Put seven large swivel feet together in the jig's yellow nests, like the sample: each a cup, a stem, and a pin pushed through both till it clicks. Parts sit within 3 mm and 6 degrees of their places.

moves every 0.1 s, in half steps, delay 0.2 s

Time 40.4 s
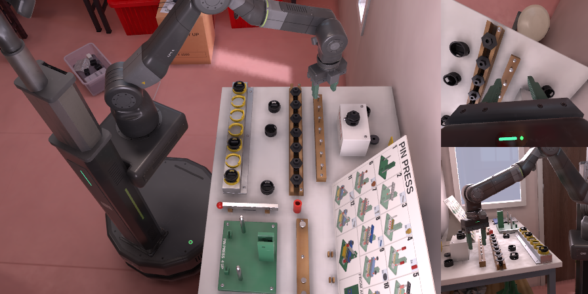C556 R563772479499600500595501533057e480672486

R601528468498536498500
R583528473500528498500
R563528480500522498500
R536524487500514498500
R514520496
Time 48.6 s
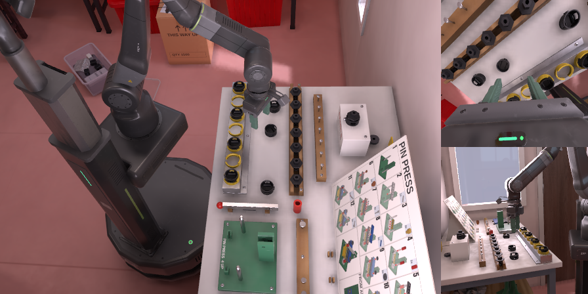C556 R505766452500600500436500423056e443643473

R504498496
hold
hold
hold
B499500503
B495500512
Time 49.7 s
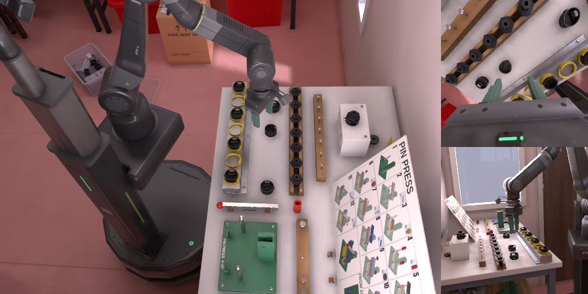C556 R505766457500600500440499420056e439643473

B469499572
B468499576
B467499577
B468499576
B469499573
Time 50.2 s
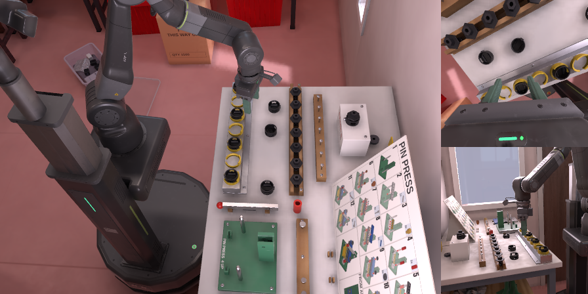C556 R495766473500600499463499407056e428643471

B472499568
B475499560
B479500551
B483500540
B488500528
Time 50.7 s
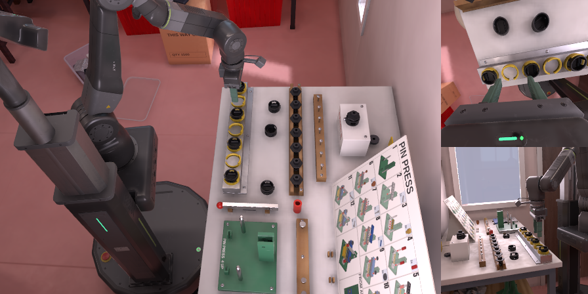C556 R484766485500600500486500401056e419643467

B493500515
hold
hold
hold
R503500478 B500500500
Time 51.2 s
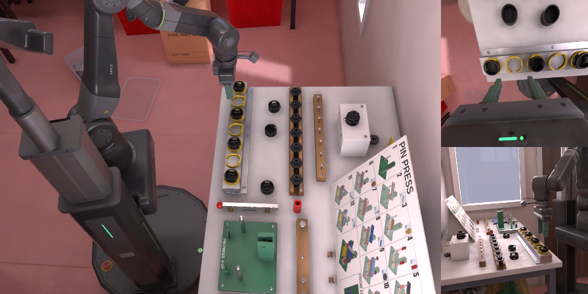C556 R481766487500600500492500400056e417643465

R512500452500502500500
R523506419500506500500
R528514395500508500500
R532520379500508500500
R534522373500508500500
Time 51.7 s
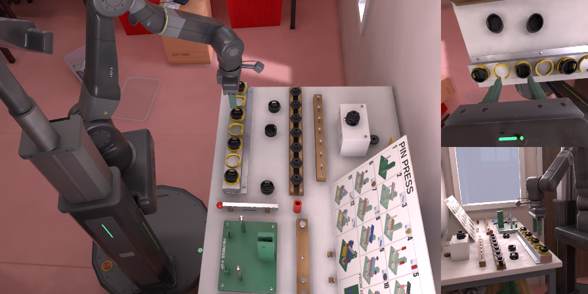C556 R485768471500600500488500401056e421644460

R536522371500508498500
R536522371498508498500
R536520371498508500500
R536522371498508500500
R536522373498508500500
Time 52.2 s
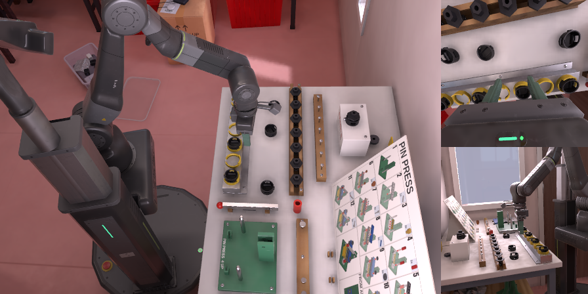C556 R496774437500600501481500402056e433648446

R534522379498506500500
R528522397498506500500
R521524421
R512524456498502498500
R503522484
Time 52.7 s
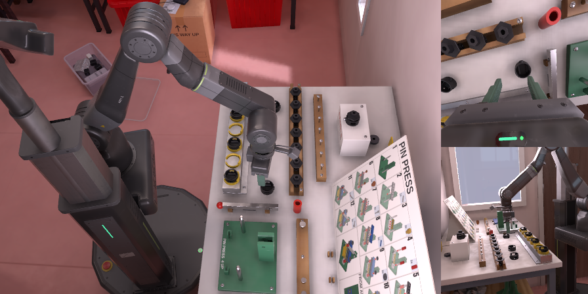C556 R505781406499600500475500403056e444656432

R500510498
R498502500500502500500
hold
hold
hold
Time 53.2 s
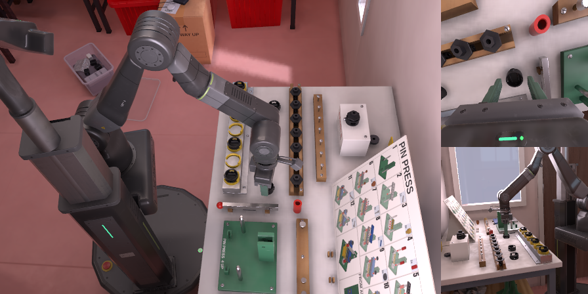C556 R505783405500600500474500403056e446657430

hold
R498498504
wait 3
R498510502
R496518502
R496516502
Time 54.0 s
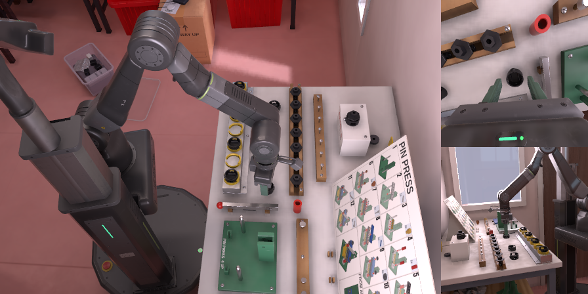C556 R505784405500600500474500403056e447658430

R498506500500500498460
R498500500500500498460
R498498502500500500460
R498498502500500500460
R498500502500500500490
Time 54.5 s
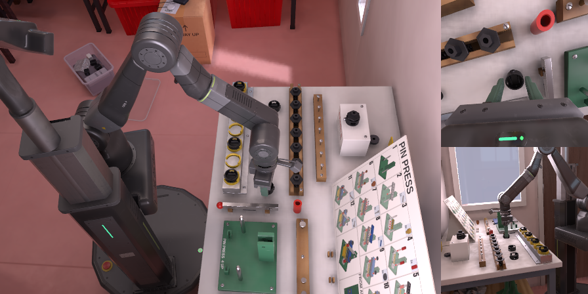C556 R505787405500600500474500403039e448659430

R498498500500500500490
R498496502500498500490
R498482502500496500500
R496468504498490500500
R490462508498470500500
R482466515500450500500
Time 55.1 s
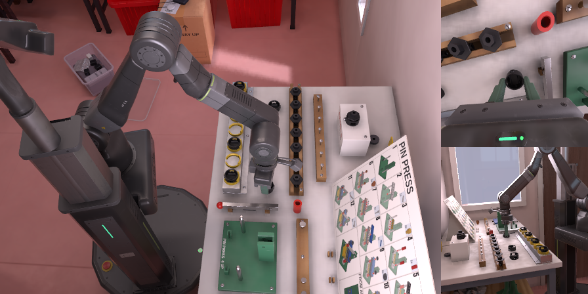C556 R505783406500600500478500402039e446657431

R479470517500432500500
R477476521500422500500
R477478521500418500500
R475478521500418500500
R475478521500418500500
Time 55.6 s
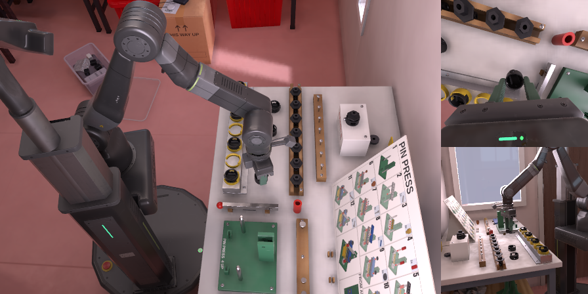C556 R499775410500600500546500411039e438651433

R475478521500416500500
R475478521500416500500
R475478521500416500500
R475478521500418500500
R475478521500418500500
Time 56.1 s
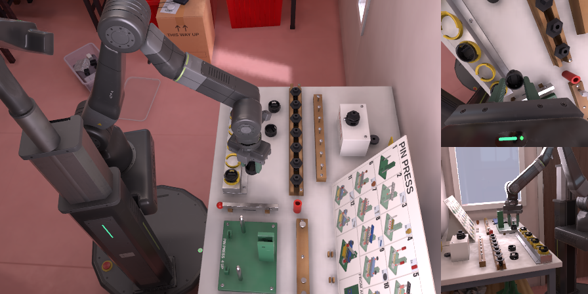C556 R493770415500600500593500463039e430646436

R475478523500416500500
R475478523500416500500
R475478521500418500500
R475478519500418500500
R475478521500416500500
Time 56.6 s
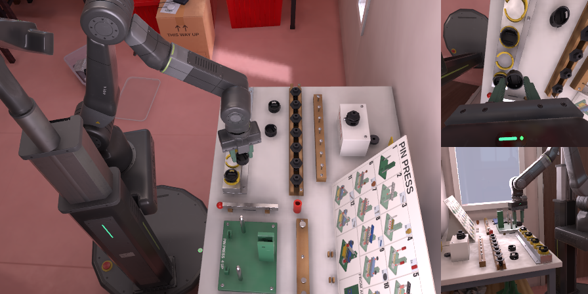C556 R487765420500600500592500538039e422642439

R475480521500416500500
R475490521500420500500
R479504519500426500500
R484530515500444500500
R488552508500464500500
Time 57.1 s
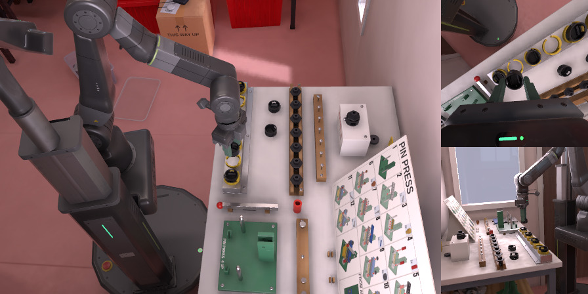C556 R480762426500600500536500593039e415639441

R494552504500482500500
R496538502
R496518502
hold
hold
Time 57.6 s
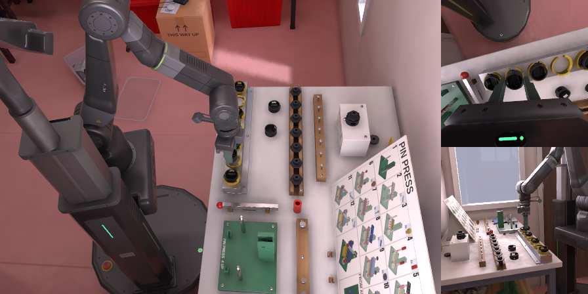C556 R479772427500600500525500597039e422642441

hold
R502508500500498500500
R504516500
R506516500
R504510500
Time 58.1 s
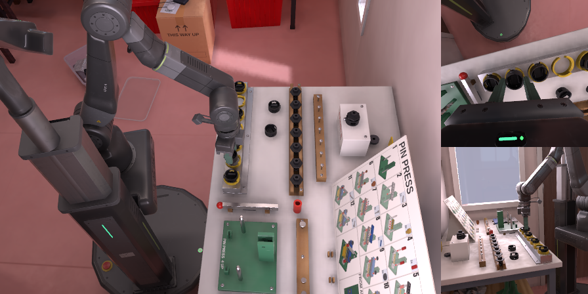C556 R480774427499600500524500597039e424643441

R500512500
R498514500
R496510502
hold
hold
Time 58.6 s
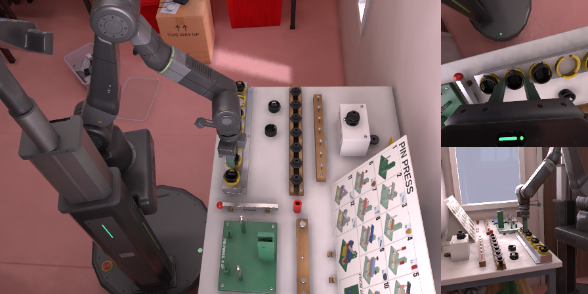C556 R481778426500600500525500597039e427645441

hold
R498498500500500500510
hold
hold
R498500502
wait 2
